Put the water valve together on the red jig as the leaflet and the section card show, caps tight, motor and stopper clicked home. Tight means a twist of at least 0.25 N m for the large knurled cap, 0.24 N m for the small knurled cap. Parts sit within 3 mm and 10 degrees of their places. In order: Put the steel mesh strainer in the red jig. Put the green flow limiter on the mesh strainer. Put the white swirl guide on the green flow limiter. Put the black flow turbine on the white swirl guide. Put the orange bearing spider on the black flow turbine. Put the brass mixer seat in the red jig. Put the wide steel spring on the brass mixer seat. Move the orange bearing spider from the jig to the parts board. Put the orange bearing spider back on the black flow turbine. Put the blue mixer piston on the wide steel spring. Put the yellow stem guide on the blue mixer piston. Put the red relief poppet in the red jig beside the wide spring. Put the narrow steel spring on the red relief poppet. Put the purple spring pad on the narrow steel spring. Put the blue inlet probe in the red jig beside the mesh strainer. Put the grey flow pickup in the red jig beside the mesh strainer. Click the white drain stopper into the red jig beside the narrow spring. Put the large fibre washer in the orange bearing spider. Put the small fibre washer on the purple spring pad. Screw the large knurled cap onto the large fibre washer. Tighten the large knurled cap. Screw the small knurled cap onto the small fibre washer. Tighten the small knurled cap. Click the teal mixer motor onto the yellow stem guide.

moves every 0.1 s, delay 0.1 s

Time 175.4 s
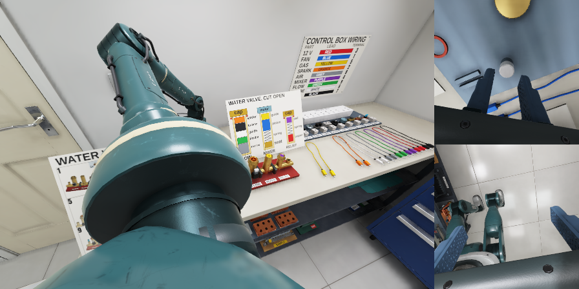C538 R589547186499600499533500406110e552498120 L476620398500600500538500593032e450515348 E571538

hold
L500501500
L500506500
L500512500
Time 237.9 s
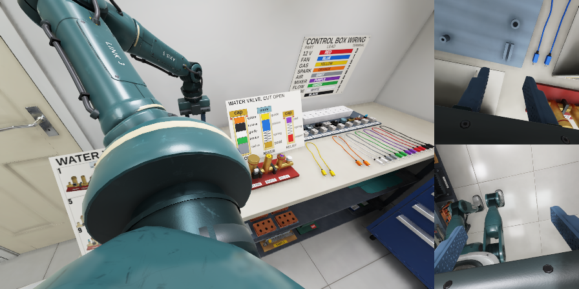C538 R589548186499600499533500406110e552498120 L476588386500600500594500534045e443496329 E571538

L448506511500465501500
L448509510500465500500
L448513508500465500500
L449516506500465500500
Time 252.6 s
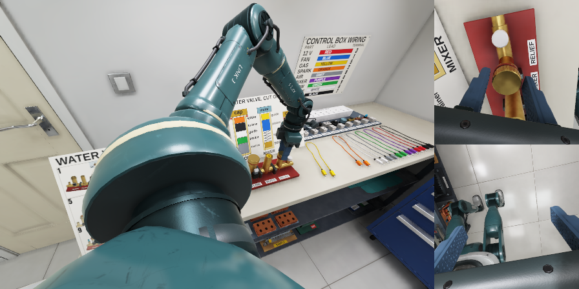C538 R589548186499600499533500406110e552498120 L568611372500600500489500401043e516508347 E571538

L500500500500500500482
hold
hold
hold
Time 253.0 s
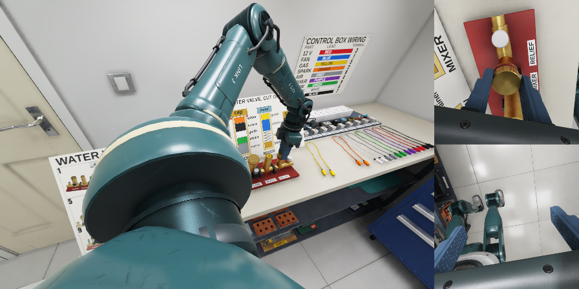C538 R589548186499600499533500406110e552498120 L568611371500600500489500401035e516508347 E571538

hold
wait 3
L500500500500515500500
L500500500500531500500
L500500500500542499500e488509510
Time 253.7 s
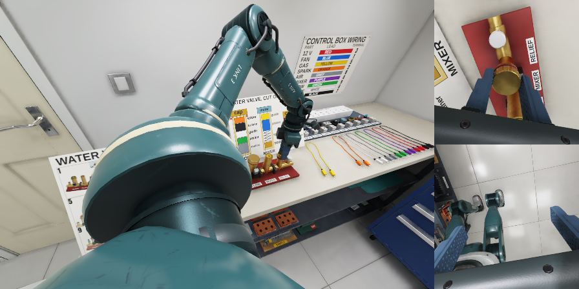C538 R589548186499600499533500406110e552498120 L568611371500600500475500403034e515508348 E571538

L500500500500549499500
L500500500500553499500
L500500500500553499500
L501500500500553499500
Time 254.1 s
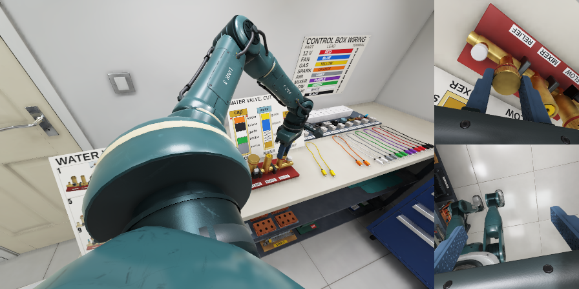C538 R589548186499600499533500406110e552498120 L568611371500600500418500443034e511512351 E571538

L501500500500553499500
L501500501500553499500
L501500501500553498500
L502500500500553498500
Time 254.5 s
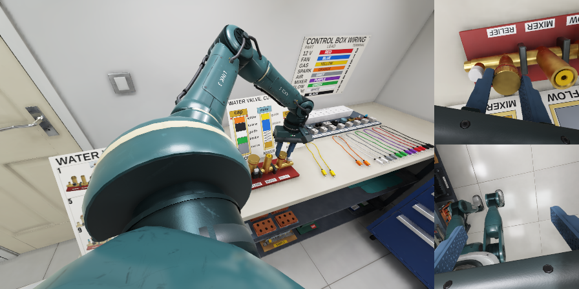C538 R589548186499600500533500406110e552498120 L568611371499600500401499517034e508516354 E571538

L502500500500553498500
L502500500499553498500e492511506
L502499500499553498500
L502499500499553498500
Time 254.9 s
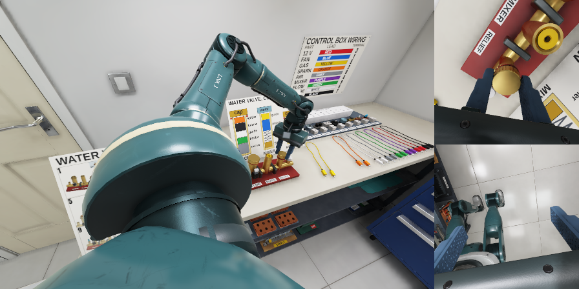C538 R589548186499600499533500406110e552498120 L568611372499600500441499581034e505519356 E571538

L502499500500553498500
L503499500500553498500
L503499499499553499500
L502499499499553499500e500500500
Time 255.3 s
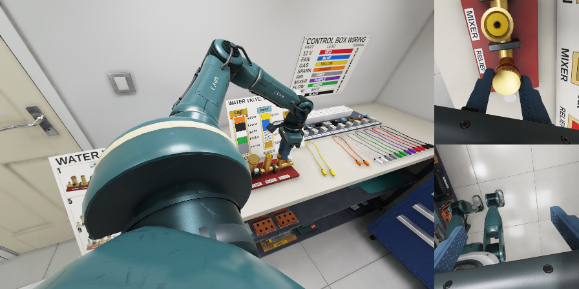C538 R589547186499600499533500406110e552498120 L568611372499600501515500599034e503522358 E571538

L502499499499553498500
L502499499499553498500e500499500
L502499499499553499500
L502499499500553499500
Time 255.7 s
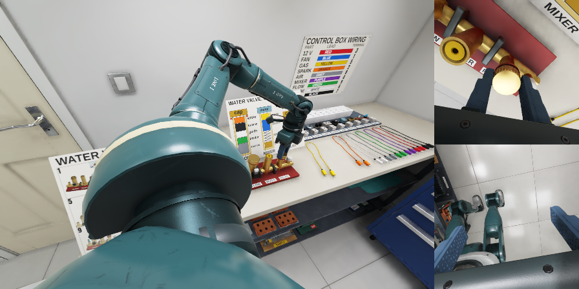C538 R589548186499600499533500406110e552498120 L568612372500600500580500560034e502523358 E571538

L502499499500553499500
L502499499500553499500e502498499
L502499499499553499500
L502499499499553499500
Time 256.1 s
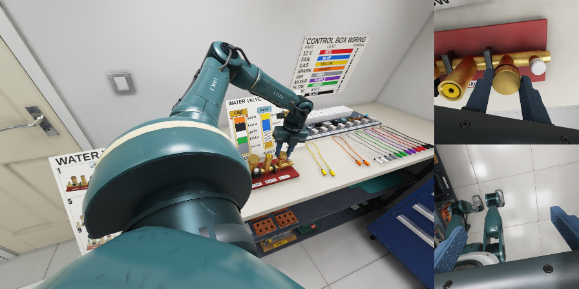C538 R589548186499600499533500406110e552498120 L568612372499600500599501487034e502523358 E571538

L502499499499552499500e501497499
L502499499500546498500
L502499499500537498500
L502499499500522499500
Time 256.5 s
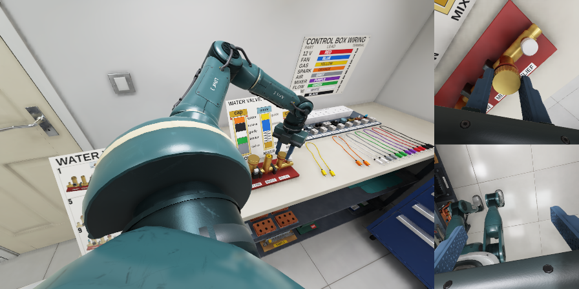C538 R589548186499600499533500406110e552498120 L568612372499600500567501426034e503523358 E571538

L502499499499508499500
hold
hold
L502499499500500499510
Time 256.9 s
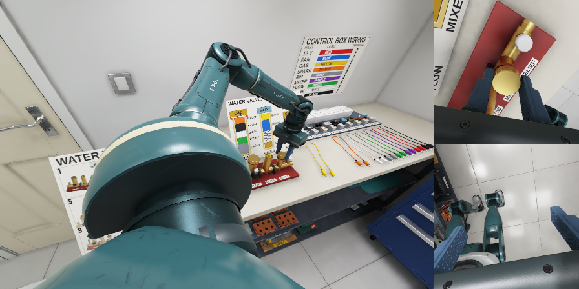C538 R589548186499600499533500406110e552498120 L568612372499600500557501418034e502523358 E571538

L502499499500500499509
hold
L499501500
L499501500499497500500
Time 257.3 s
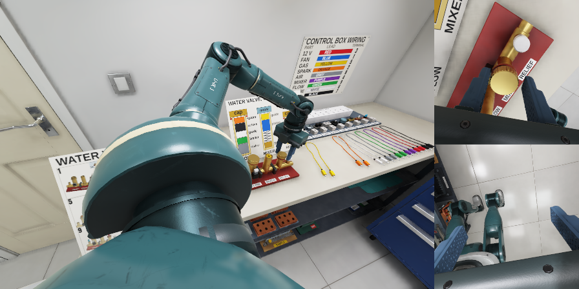C538 R589548186499600499533500406110e552498120 L568612372500600500557500417043e502523358 E571538

L499500500500481500500
L500500500500464501500
L500500500500454501500
L500500500500449501500
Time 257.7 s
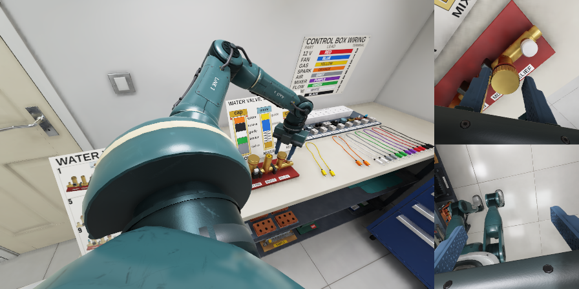C538 R589548186499600499533500406110e552498120 L568612372500600500581500442043e503522358 E571538

L500500500500447500500
L500500500500446500500
L500500500500446501500
L500500500500446501500
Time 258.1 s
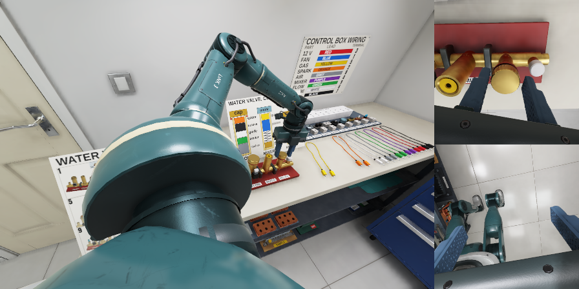C538 R589548186499600499533500406110e552498120 L568612372500600500599500516043e505519356 E571538

L500500500500447501500
L500500500500447500500
L500500500500447500500
L499500500500446501500
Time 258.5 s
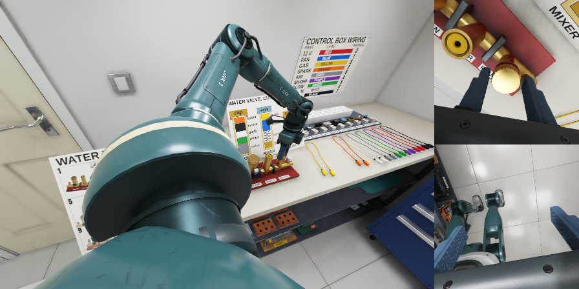C538 R589548186499600499533500406110e552498120 L568612372500600500559500581043e508515354 E571538

L499500500500447501500
L500500501501447501500e508492493
L500500500500447501500e503497497
L500500500500447501500e502499498
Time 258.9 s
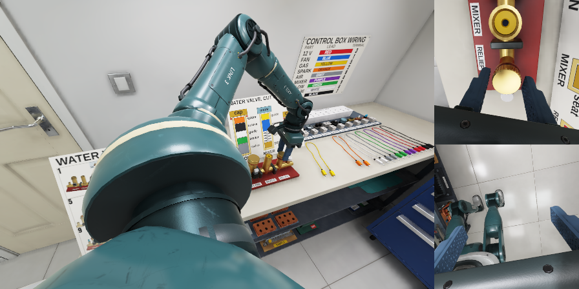C538 R589548186499600499533500406110e552498120 L568612372500600500485500599043e512511351 E571538

L500500500500446501500e501499499
L500500500500446501500e501499499
L500500500500447500500e500499500
L500500500501447501500e499500500
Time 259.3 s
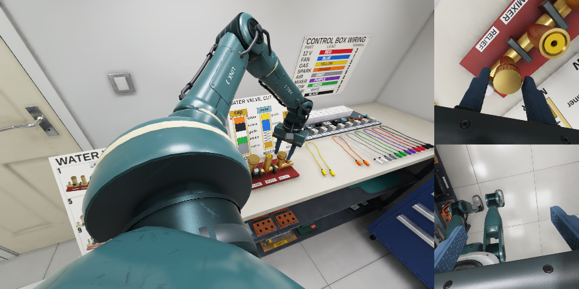C538 R589548186499600499533500406110e552498120 L568612372500600500419500559043e512511350 E571538

L500500500500447501500e498501501
L500500500500447501500e500500500
L500500500500446501500e501499499
L500500500500446501500e501499499
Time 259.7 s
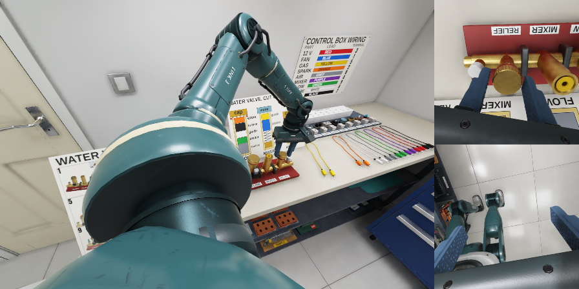C538 R589548186499600499533500406110e552498120 L568612372500600500401500486043e512511351 E571538

L500500500500447501500e500500500
L500500500500447500500e500500500
L500500500500446501500
L500500500500448501500e508493493
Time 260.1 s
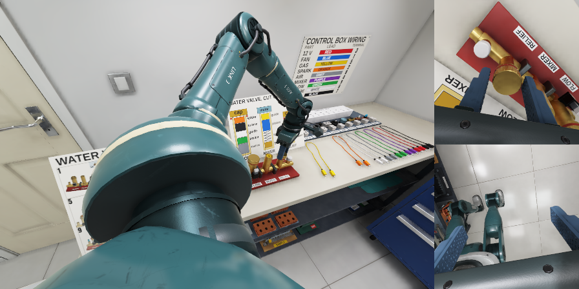C538 R589548186499600499533500406110e552498120 L568612372500600500440500420043e512511350 E571538

L500499500501459501500
L499500500500472500500
L500500500500486500500
hold
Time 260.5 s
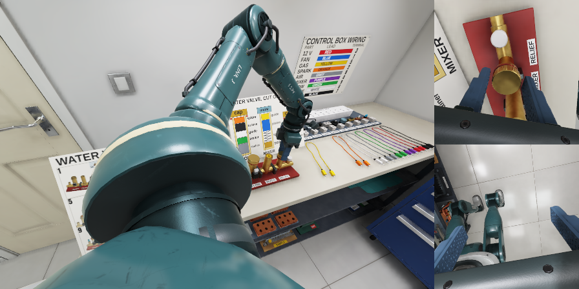C538 R589548186499600499533500406110e552498120 L568612372500600500489500401043e515508348 E571538

hold
L500500500500500500482
hold
hold
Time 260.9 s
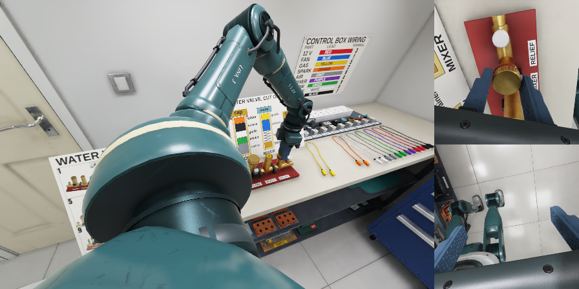C538 R589548186499600499533500406110e552498120 L568612371500600500491500400034e516508347 E571538

hold
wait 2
L500500500500515500500
L500500500500531499500
L500500500500542499500
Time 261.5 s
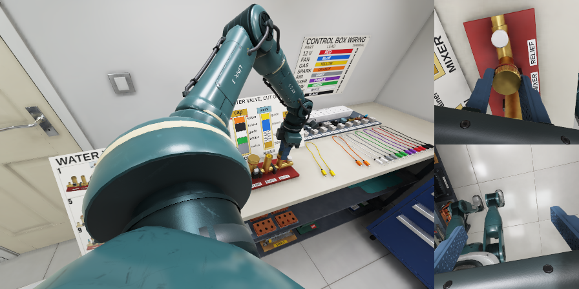C538 R589548186499600499533500406110e552498120 L568612371500600500483500401033e515508348 E571538

L500500500500549499500
L501500500500553499500
L501500500500553499500
L501500500500553499500
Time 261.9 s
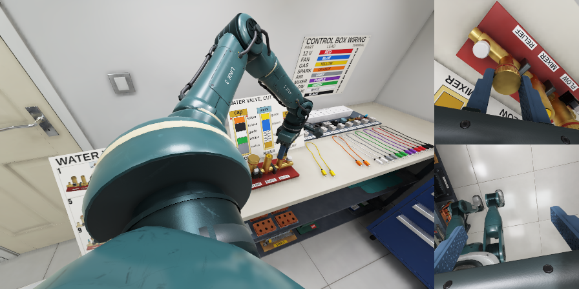C538 R589548186499600499533500406110e552498120 L568612371500600500424500435033e511512351 E571538

L501500500500553499500e489512509
L501500500500553499500
L501500500499554498500
L502500500499554498500
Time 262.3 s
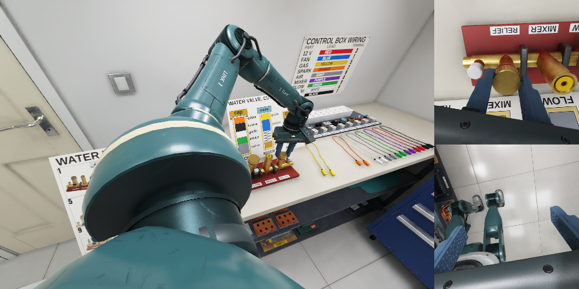C538 R589548186499600499533500406110e552498120 L568612371499600500400499506033e507516354 E571538

L502500500499553498500
L502500500499553498500
L502500500499553498500
L502500500499553498500
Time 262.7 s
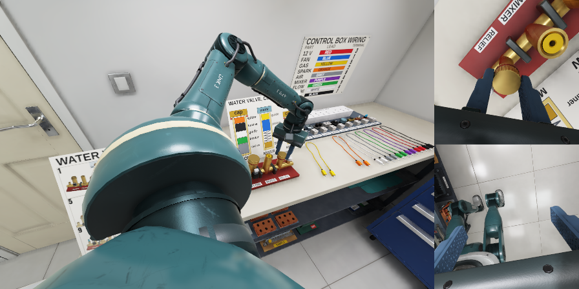C538 R589548186499600499533500406110e552498120 L568612372499600500434499575033e505519356 E571538

L502500500499553498500
L502500500499553498500e493509504
L502500499499553498500
L502500499499554499500e499500500
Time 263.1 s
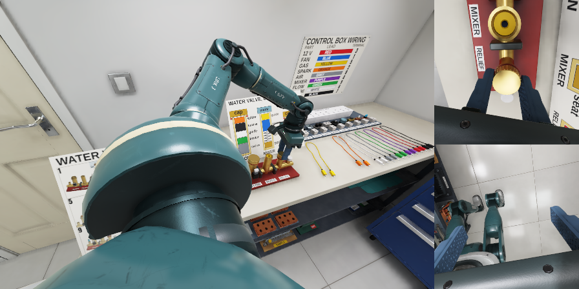C538 R589548186499600499533500406110e552498120 L568612372499600501505499600033e503522358 E571538

L502500499499554499500
L502500499499553499500e501500500
L502500499499553499500e501498499
L502500499499553499500
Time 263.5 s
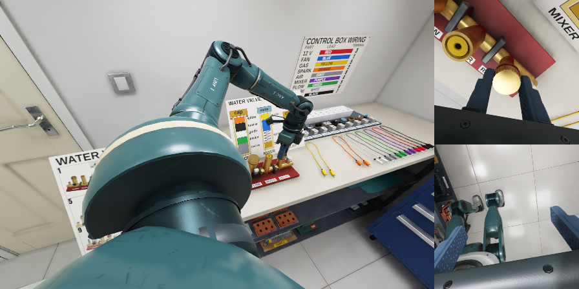C538 R589548186500600499533500406110e552498120 L568612372499600501574500567033e503523358 E571538

L502500499499553499500e500500500
L502500499499553499500
L502500499499554499500
L502500499499554499500e499501500
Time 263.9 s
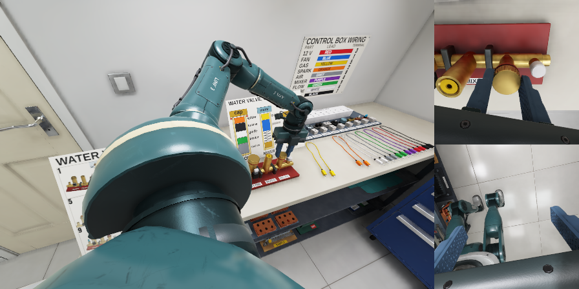C538 R589548186499600499533500406110e552498120 L568612372499600500600501496033e503523358 E571538

L502500499499552499500e502496498
L502500499499546498500
L502500499499537498500
L502500499499522499500
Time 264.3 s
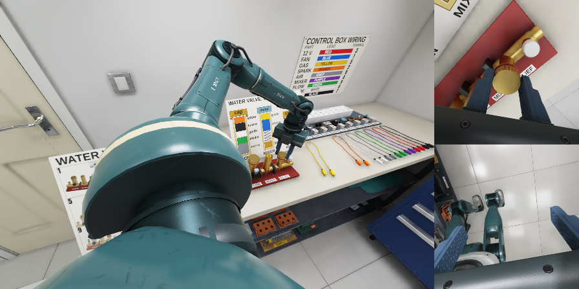C538 R589548186499600499533500406110e552498121 L568612372499600500571501430033e503523358 E571538

hold
hold
hold
L502500499499500499510
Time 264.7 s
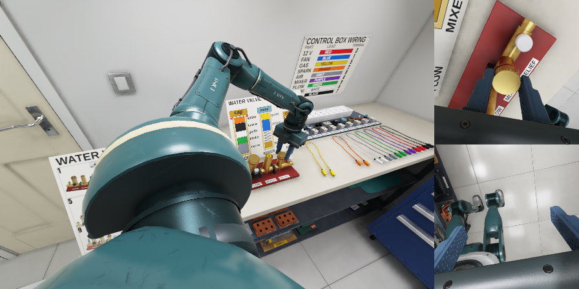C538 R589547186499600499533500406110e552498120 L568612372499600500556501417033e503523358 E571538

hold
hold
L499500500500499500500
L499500500500489500500
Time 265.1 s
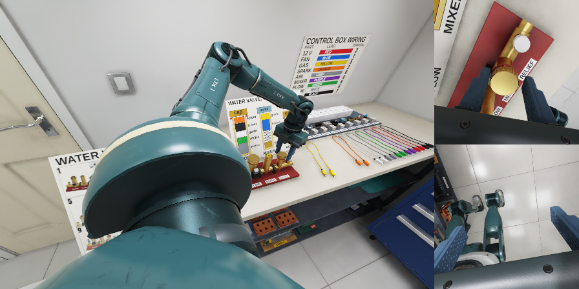C538 R589548186499600499533500406110e552498120 L568612372500600500556500417043e503523358 E571538

L500500500500472500500
L500500500500457500500
L500500500500449501500
L500500499500446501500
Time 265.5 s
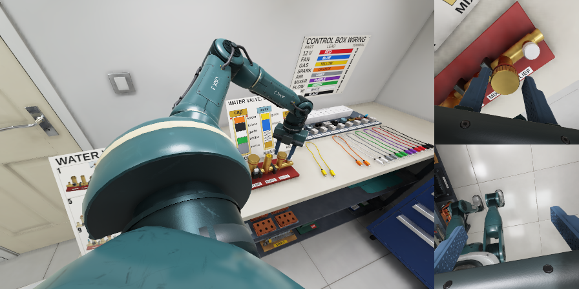C538 R589548186499600499533500406110e552498120 L568612372500600500587500450043e503522357 E571538

L500500500500445501500
L500500500500445500500
L500500500500445500500
L499500500500446501500e505493496
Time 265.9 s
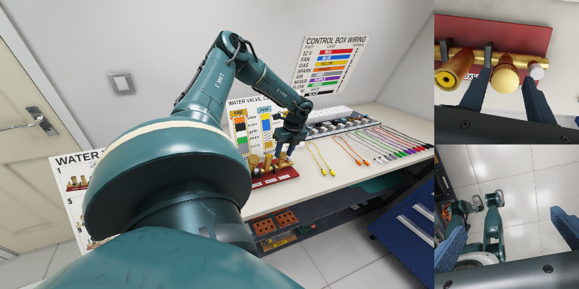C538 R589548186499600499533500406110e552498120 L568612372500600500596500528043e506518356 E571538

L499500500500445501500
L500500500500445501500
L500500500500445501500
L500500501500445501500
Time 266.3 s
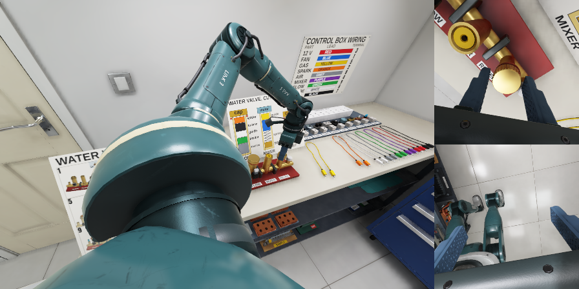C538 R589548186499600499533500406110e552498120 L568612371500600500547500588043e508515353 E571538

L500500501500445500500
L500500500501446500500e505495496
L500500499501446501500
L499500500500445501500e502499499
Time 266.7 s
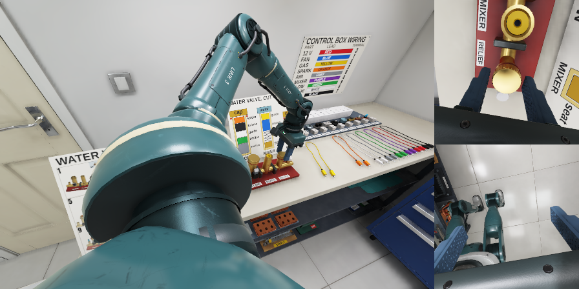C538 R589548186499600499533500406110e552498120 L568612372500600500469500595043e512511351 E571538

L500500500500445501500e498502502
L500501500500445501500e499501501
L500500500500446501500e501499499
L500500500500446501500e499500500
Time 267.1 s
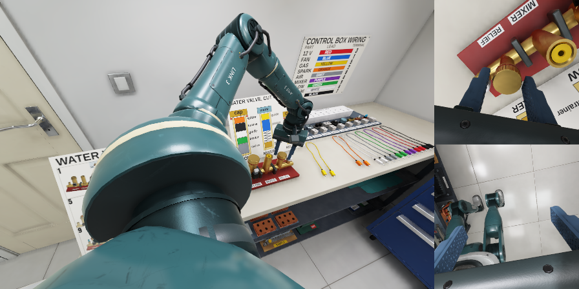C538 R589548186499600499533500406110e552498120 L568612371500600500410500543043e512511350 E571538

L500500500500445500500e499501501
L500500500500452500500e499501501
L500500500500465501500
L500500500500479501500
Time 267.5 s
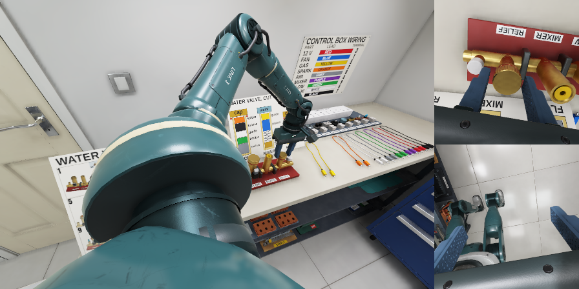C538 R589548186499600499533500406110e552498120 L568612371500600500404500473043e512511351 E571538

L500500500500490500500
hold
hold
L500500500500501500482
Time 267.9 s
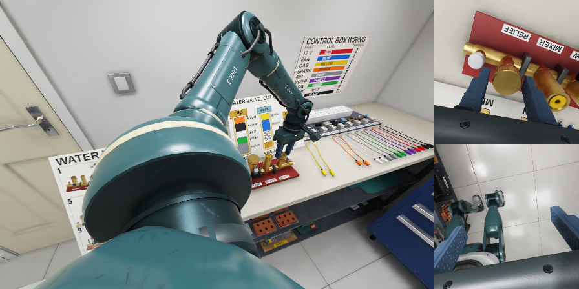C538 R589548186499600499533500406110e552498120 L568612371500600500409500460043e513510350 E571538

hold
hold
hold
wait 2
L501500500500514500500
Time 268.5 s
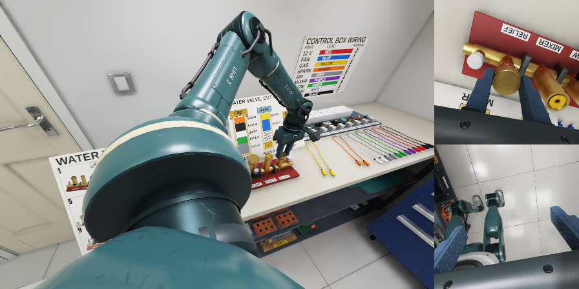C538 R589548186499600499533500406110e552498120 L568612371500600500408500460034e513510350 E571538

L501500500500530500500
L501500500500542499500
L501500500500549499500
L501500500500552499500
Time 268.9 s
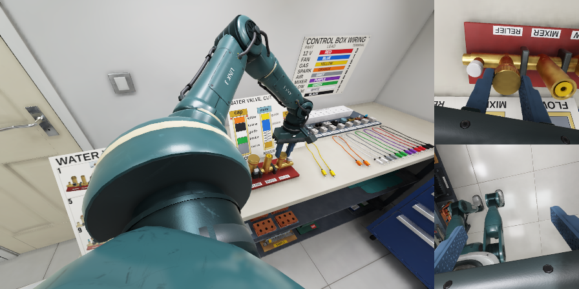C538 R589548186499600499533500406110e552498120 L568612371499600500400499496034e511512351 E571538

L501500500500553498500
L502500500499552498500
L502500500499552498500
L502500500499552498500
